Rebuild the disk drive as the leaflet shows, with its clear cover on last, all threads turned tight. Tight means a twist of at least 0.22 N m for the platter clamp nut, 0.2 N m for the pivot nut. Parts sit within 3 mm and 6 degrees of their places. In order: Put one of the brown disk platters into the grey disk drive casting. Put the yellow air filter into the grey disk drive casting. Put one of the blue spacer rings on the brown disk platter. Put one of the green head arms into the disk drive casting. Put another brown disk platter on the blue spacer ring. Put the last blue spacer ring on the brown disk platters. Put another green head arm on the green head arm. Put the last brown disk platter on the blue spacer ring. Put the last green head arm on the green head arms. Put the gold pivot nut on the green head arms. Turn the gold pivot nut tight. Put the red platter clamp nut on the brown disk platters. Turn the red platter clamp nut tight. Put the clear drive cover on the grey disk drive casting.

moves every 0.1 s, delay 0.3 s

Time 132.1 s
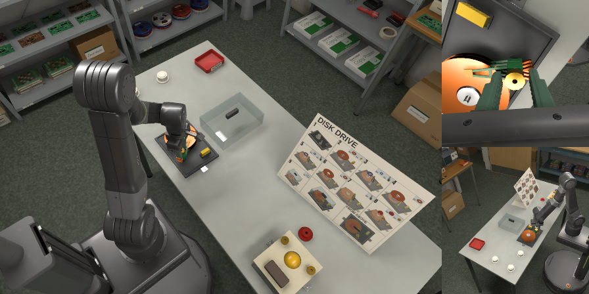C558 R467760405500600500491500400034e444623362

R500500499500444500500
R500499499500445500500
R501499499500445500500
R501500499500444500500
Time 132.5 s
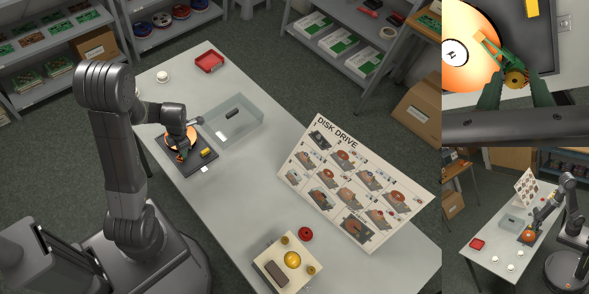C558 R466760405500600500569500427034e444623362

R500500499500444500500
R500500500500445500500
R500499500500445500500
R500499499500444500500
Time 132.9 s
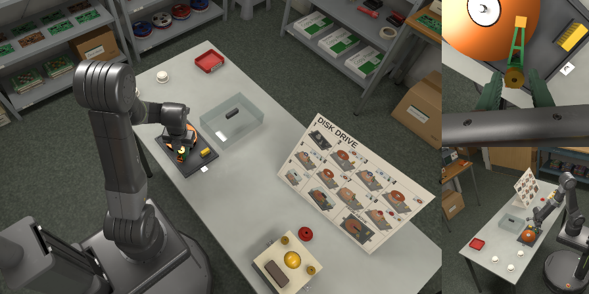C558 R467760405500600500600500503034e444623362

R500500499500444500500
R500500499500445500500
R500500499500445500500
R500499499500444500500
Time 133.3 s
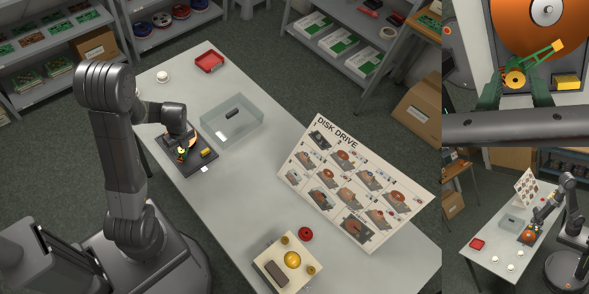C558 R467760405500600500564500577034e444623362

R500499499500444500500
R500500500501445500500
R501500499501445500500
R501500499500448500500
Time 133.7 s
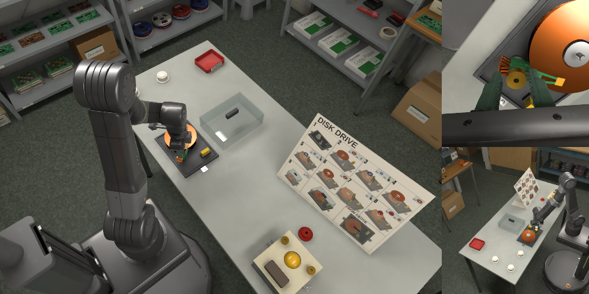C558 R466760405500600499485501599034e444623362

R500499499500468500500
R500499499500489500500
hold
hold
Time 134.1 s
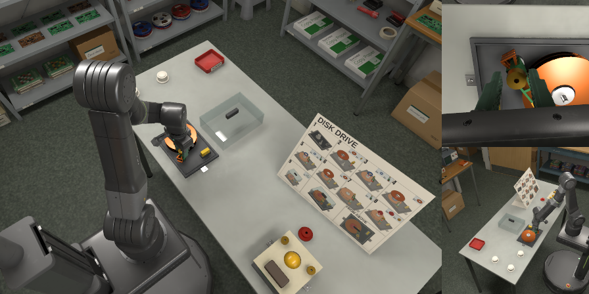C558 R467760405500600500425500566034e444623362

R500500500500500500478
R500500500500502500500
R500500499500522500500
R500500499500544500500
R500500498500554500500
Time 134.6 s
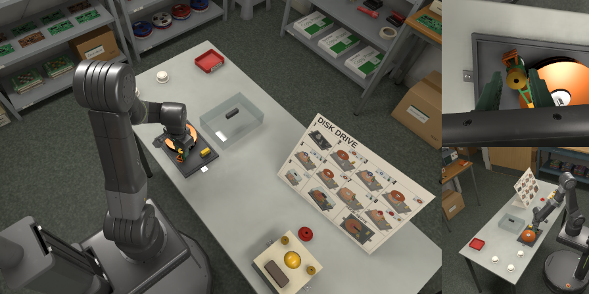C558 R467760405500600500425500566034e444623362

R500500498500556500500
R500500498500555500500
R500500498500555500500
R500500498500556500500
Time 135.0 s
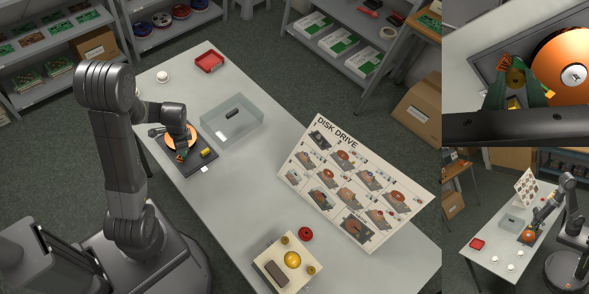C558 R467760405500600500490500599024e444623362

R500500498499556500500
R500500499499555501500
R500500499500555500500
R500500499500556500500
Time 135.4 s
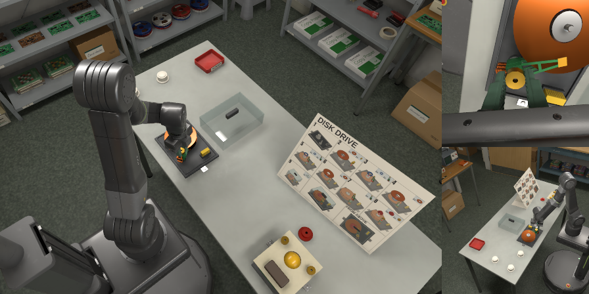C558 R467761405500600500568500574024e444623362

R500500499500556500500
R500500499500555500500
R501500499500555500500
R501500499500556500500
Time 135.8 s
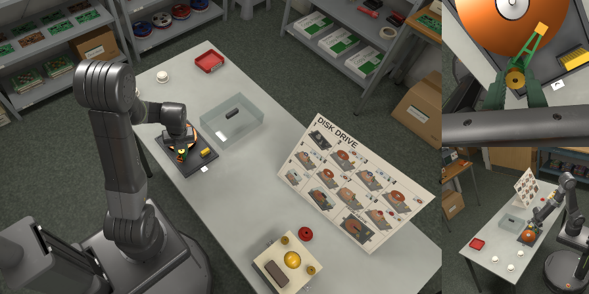C558 R466761405500600500600500498023e444623363

R501500499500556500500
R501500499500555500500
R501500499500555500500
R501500499500556500500
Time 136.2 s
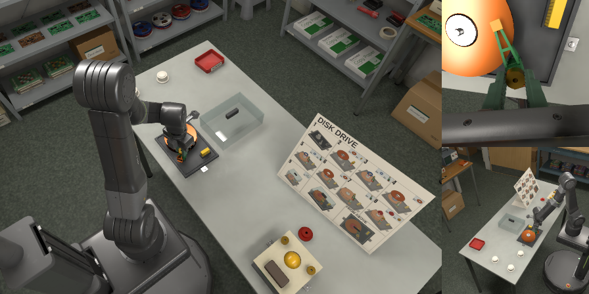C558 R466761405500600500565500424023e444623363

R501500499500556500500
R501500498500555500500
R501500498500555500500
R501500498500556500500
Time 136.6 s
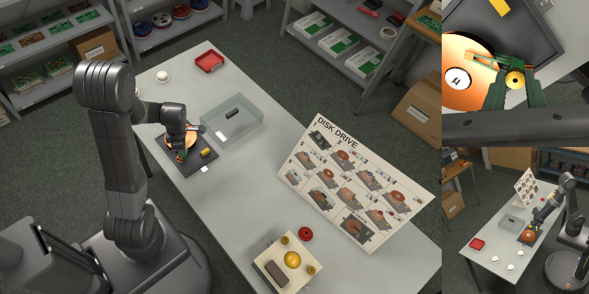C558 R466761405500600500486500401023e444623363

R501500498500556500500
R501500498500555500500
R501500498500552500511
R501500498500533500500
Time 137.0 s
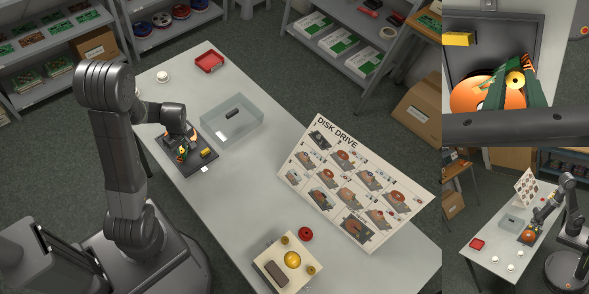C558 R466761406500600500417500444023e444623363

R501500498500509500500
R501500498500480500500
R501500498500456500500
R501500498500445500500
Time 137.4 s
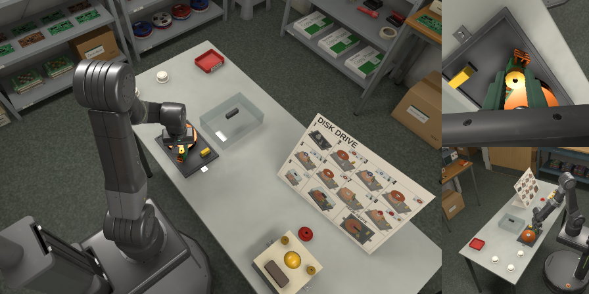C558 R466761406500600500400501490023e444623363

R500499499500444500500
R500499499500444500500
R500500500500444500500
R500500500500445500500
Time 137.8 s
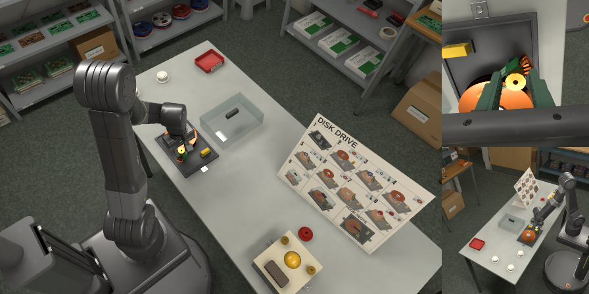C558 R467761405500600500434500425034e444623363

R500499499500445500500
R500499499500444500500
R500500499500444500500
R500500499500445500500
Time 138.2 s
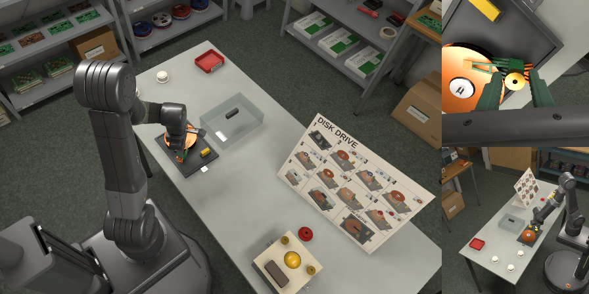C558 R467761405500600500512500401034e444623362

R500500499500445500500
R500499499500444500500
R500499499500444500500
R500500499500445500500
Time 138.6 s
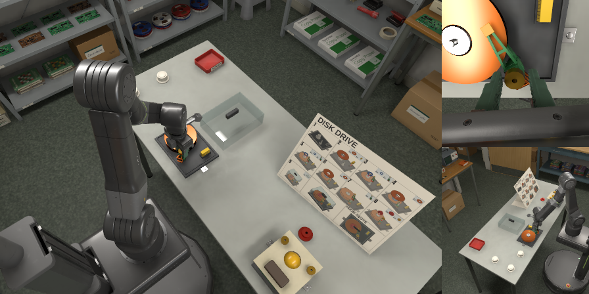C558 R467761405500600500582500443034e444623363

R500500500500445500500
R501500500500444500500
R501499499500444500500
R500499499500445500500
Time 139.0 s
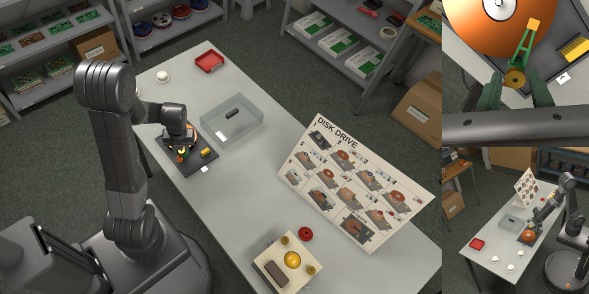C558 R466761405500600500597500524034e444623363

R500500499500445500500
R500500499500444500500
R500500499501444500500
R500499499501445500500
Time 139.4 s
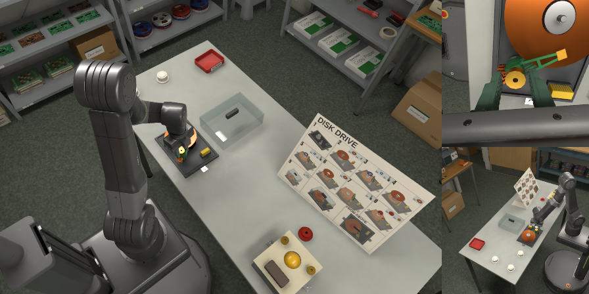C558 R467761405500600499547501589034e444623363

R500499499500445500500
R500500499500445500500
R500500499500448500500
R500500499500468500500
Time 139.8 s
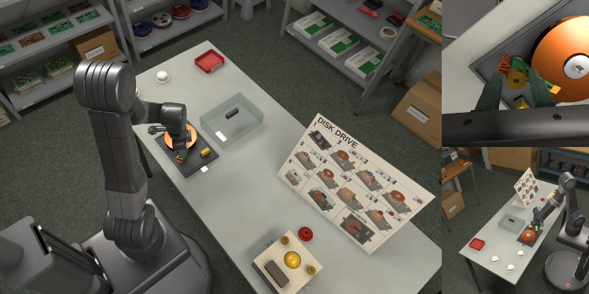C558 R467761405500600500465500593034e444623363

R500499500500489500500
hold
hold
R501500499500499500478
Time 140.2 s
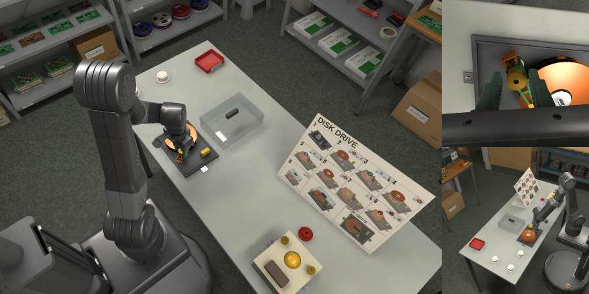C558 R466761405500600500424500565034e444623363

R501500499500502500500
R500500499500523500500
R500500499500544500500
R500500498500553500500
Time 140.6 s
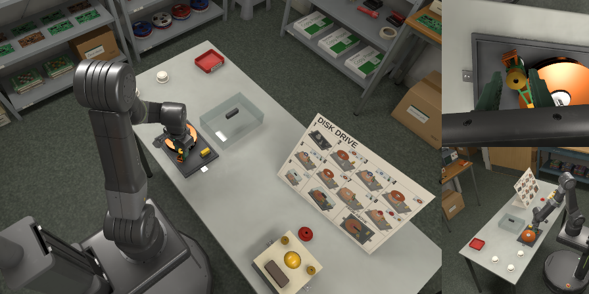C558 R467761405500600500425501566034e444623363

R500500498500555500500
R500500498500556500500
R500500498500556500500
R500500498500555500500
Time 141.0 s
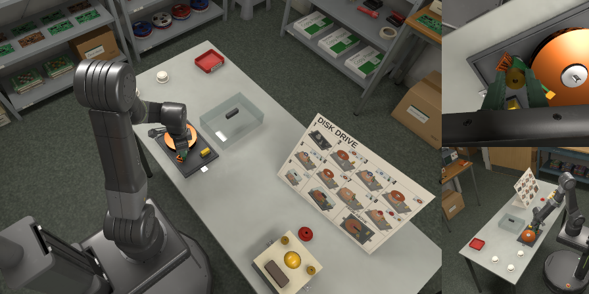C558 R467761405500600500489500599025e444623363

R500500498500555500500
R500500498500556500500
R500500499500556500500
R500500499499555500500
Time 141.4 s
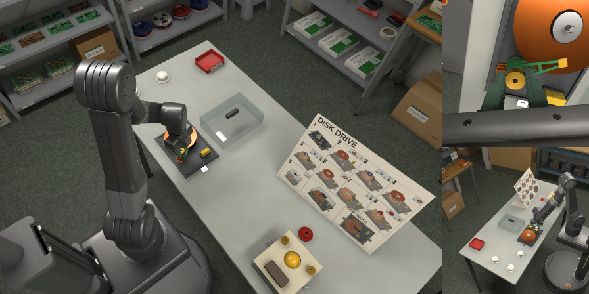C558 R467761405500600500567500574025e444623363

R500500499500555500500
R500500499500556500500
R501500499500556500500
R501500499500555500500
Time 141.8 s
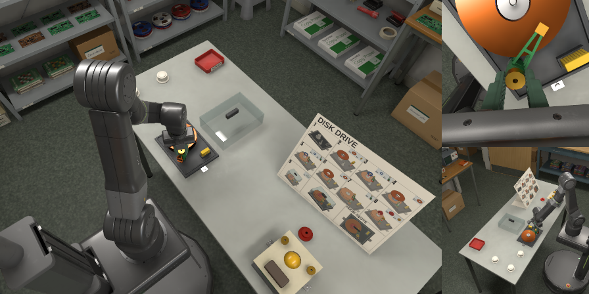C558 R466761405500600500600500499025e444623363

R501500499500555500500
R501500499500556500500
R501500499500556500500
R501500499500556500500
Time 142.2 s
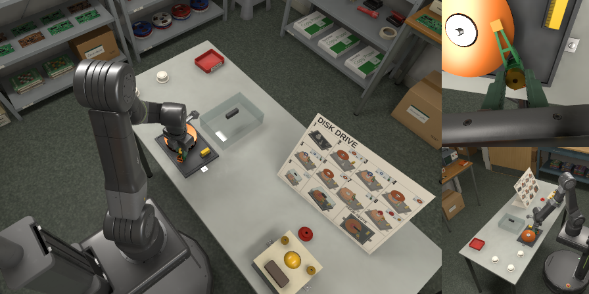C558 R466761405500600500566500425025e444623363

R501500498500555500500
R501500498500555500500
R501500498500556500500
R501500498500556500500
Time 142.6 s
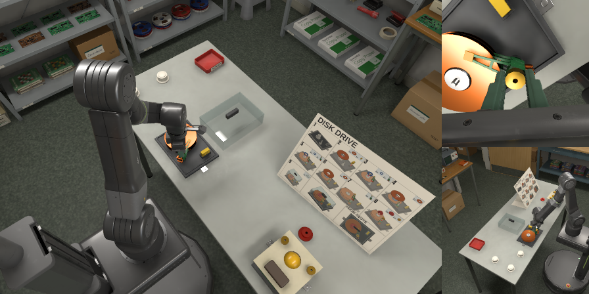C558 R466761405500600500487500401025e444623363

R501500498500555500500
R501500498500555500500
R501500498500552500510
R501500498500533500500
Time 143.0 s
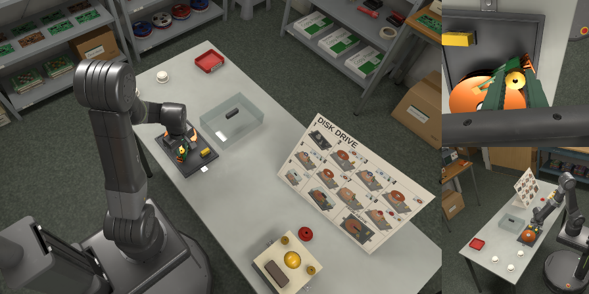C558 R466761405500600500417500444025e444623363

R501500498500509500500
R501500498500480500500
R501500498500455500500
R500499499500445500500
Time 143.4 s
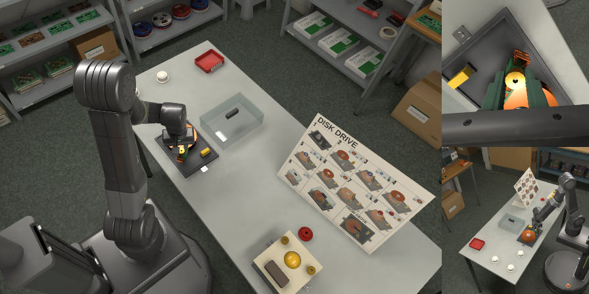C558 R466761405500600500401500489028e444623363

R500499500500444500500
R500500500500444500500
R500500499500444500500
R500499499500443500500
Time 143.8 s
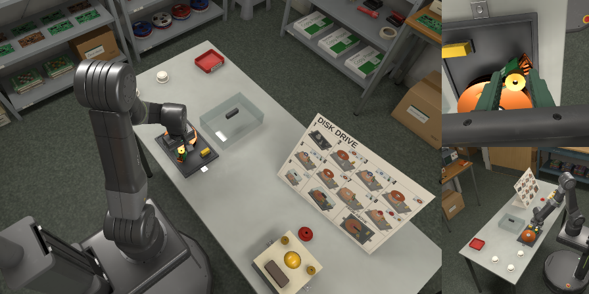C558 R467761405500600500435500424035e444623363

R500499499500443500500
R500500499500444500500
R500500499500444500500
R500500499500444500500
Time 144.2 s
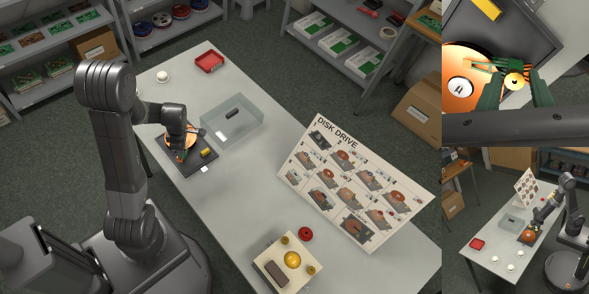C558 R467761405500600500515500401035e444623363

R500499500500444500500
R500499500500444500500
R500500499500444500500
R500500499500444500500
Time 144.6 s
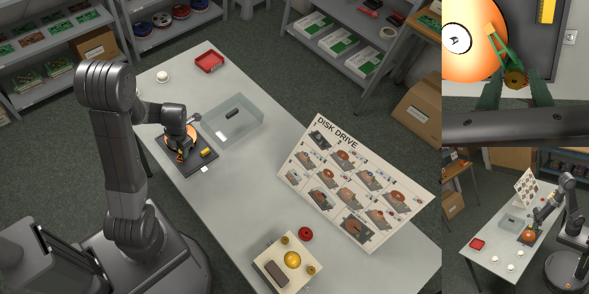C558 R467761405500600500584500446035e444623363

R500500499500444500500
R501499499500443500500
R501499499500443500500
R500500499500444500500
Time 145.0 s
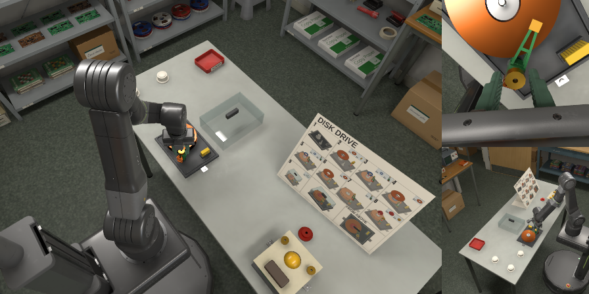C558 R466761405500600500596500528035e444623363

R500500499500444500500
R500500499500444500500
R500499499500448500500
R500499499500467500500
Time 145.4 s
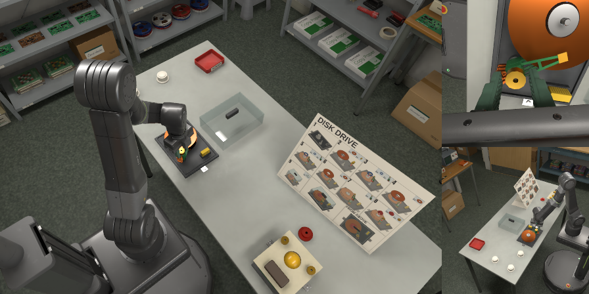C558 R467761405500600500541500591035e444623363

hold
hold
hold
R500500499500499500478
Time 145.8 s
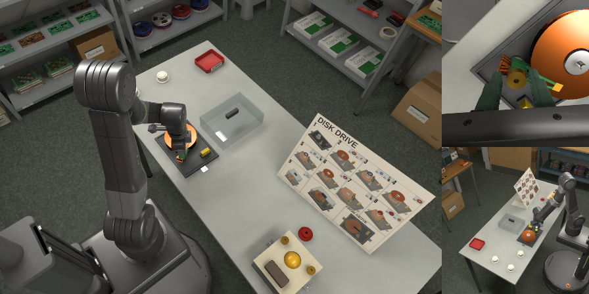C558 R467761405500600500492500600035e444623363

R500500499500502500500
R500500500500521500500
R500500500500542500500
R500500498500551500500
R500500498500553500500
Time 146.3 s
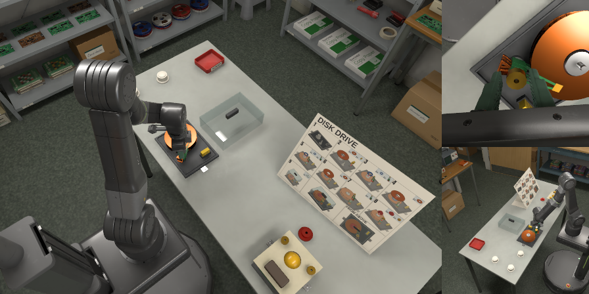C558 R467761405500600500497500600026e444623363

R500500498500553500500
R500500498500553500500
R500500499500553500500
R500500499500553500500
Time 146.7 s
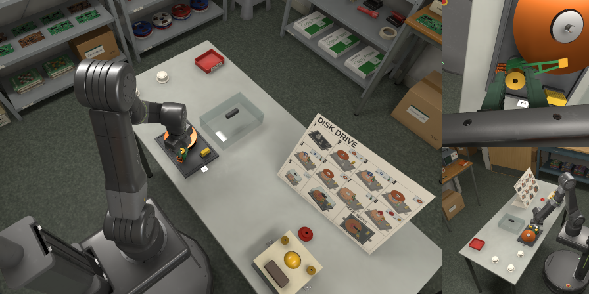C558 R466761405500600500567500574025e444623363

R500500499500553500500
R501500499500552500500
R501500499500552500500
R501500499500553500500
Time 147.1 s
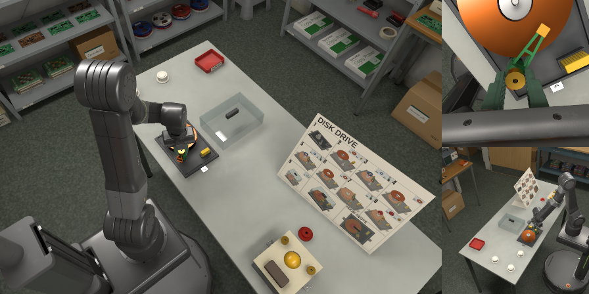C558 R466761405500600500600500503025e444623363

R501500499500553500500
R501500499500553500500
R501500499500553500500
R501500498500550500500
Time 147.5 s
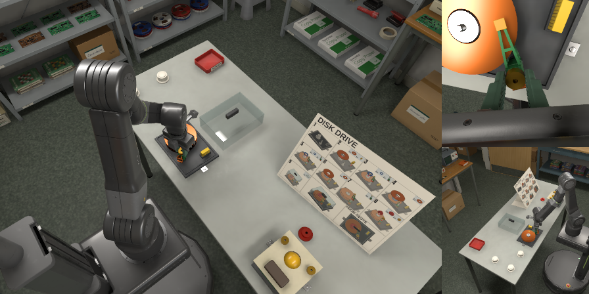C558 R466761405500600500572500430025e444623363

R500500498500531500500
hold
R500500498500501500500
hold
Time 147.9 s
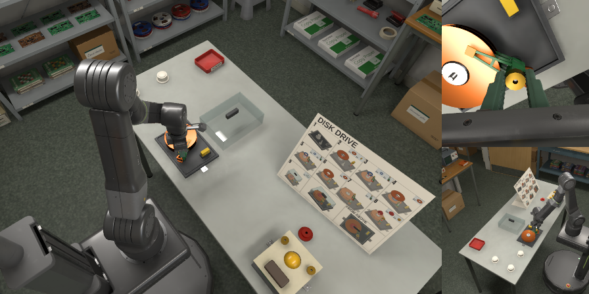C558 R467761405500600500506500400024e444623363

R500500498500501500500
R500500498500509500500
R501500498500518500500
R501500498500522500500
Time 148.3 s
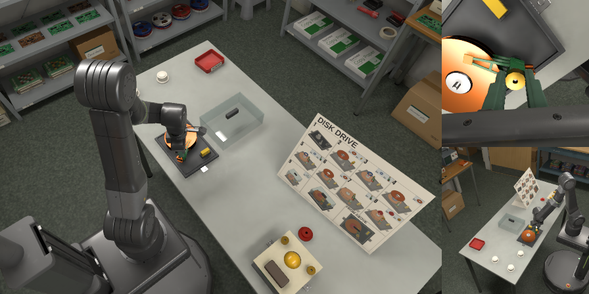C558 R466761405500600500502500400024e444623363

R501500498500521500500
R500500498500513500500
hold
hold
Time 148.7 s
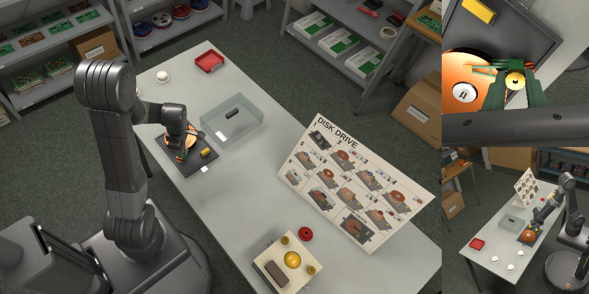C558 R467761405500600501474501404024e444623363

R500500499499501500510
hold
R500500499500500500500
hold
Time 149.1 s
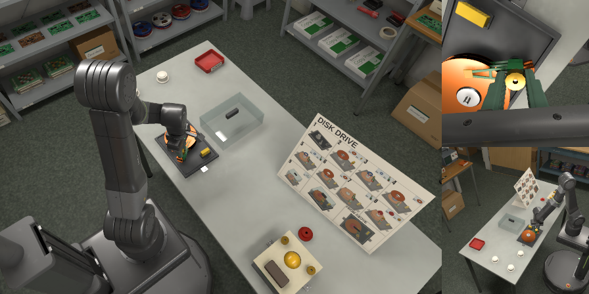C558 R467761405500600500470500405024e444623363

R500499499
hold
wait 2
R502487499500500500520
R506474498
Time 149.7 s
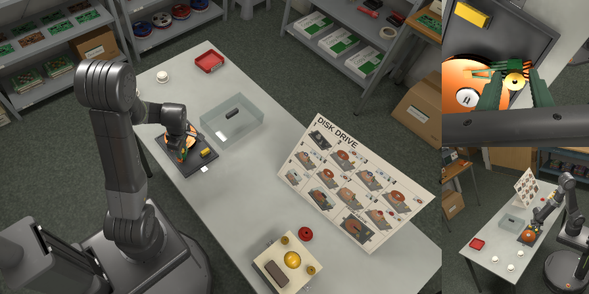C558 R466761405500600500470500405034e444623363

R522469492
R540471486
R553479481500497500500
R558488478500493500500
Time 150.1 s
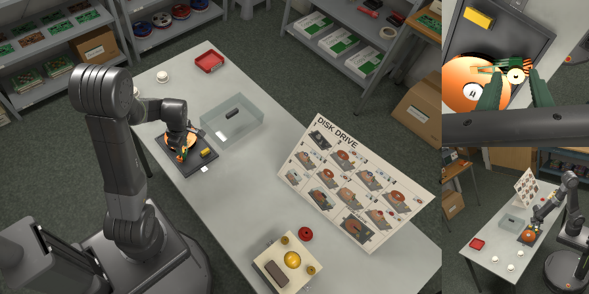C558 R471752404500600500470500405035e445620354

R561494477500489500500
R561498476500485499500
R561501475500482499500
R560503474499481499500
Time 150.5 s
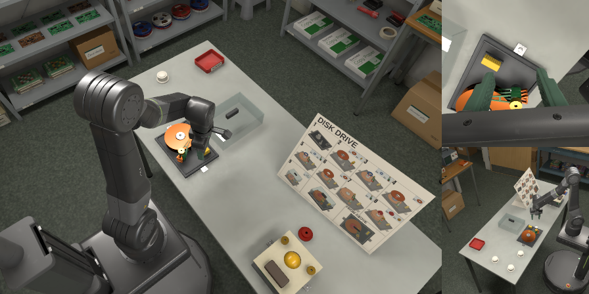C558 R495746395499600501479501402054e452619349

R560505472499481499500
R559506471500480499500
R558508469500480499500
R557510468499481499500
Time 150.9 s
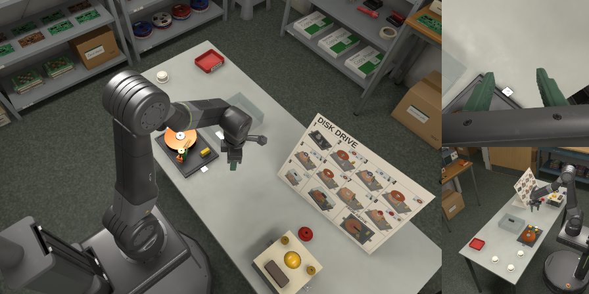C558 R522747384499600500506500400054e466623351

R555512467499481499500
R554513466500480499500
R552514463500480499500
R550516461500480499500
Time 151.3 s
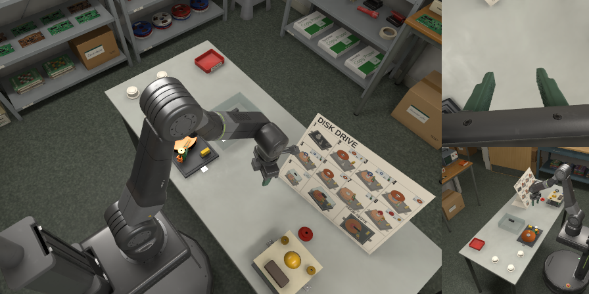C558 R547751371499600500535500406054e482629350

R546519458500481499500
R541520455499482499500
R533522452499484499500
R525523453500488500500
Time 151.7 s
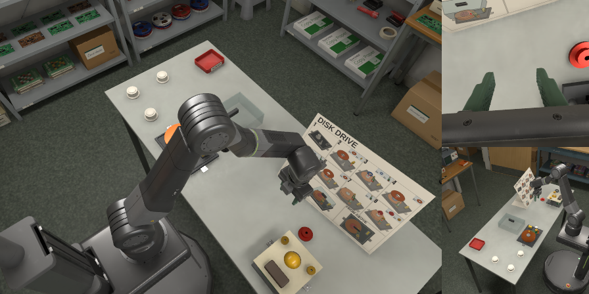C558 R569757354499600501561501421054e500637346

R513518462500494500500
R503512475499498499500
R498505488499499499500
hold
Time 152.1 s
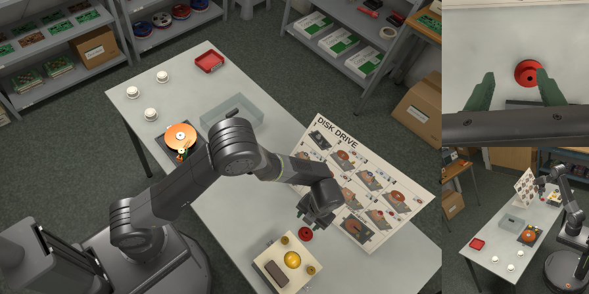C558 R580767334499600501574501433054e512646337

R499500500
hold
hold
hold
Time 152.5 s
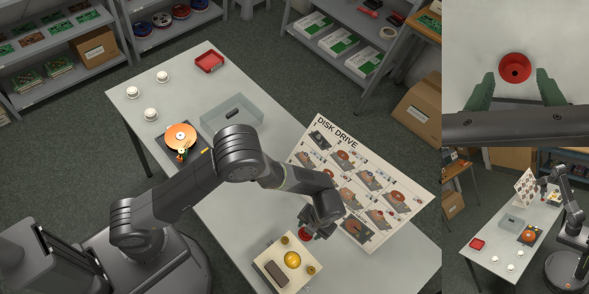C558 R580768331499600500575500433054e513646336

R498498501
hold
R498499501
hold
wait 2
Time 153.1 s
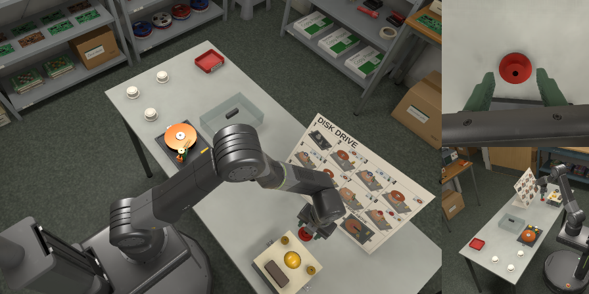C558 R580768331500600500574500433054e513646336

R498505500
R498510499
R498512499
R498510499500500499500
R498505499
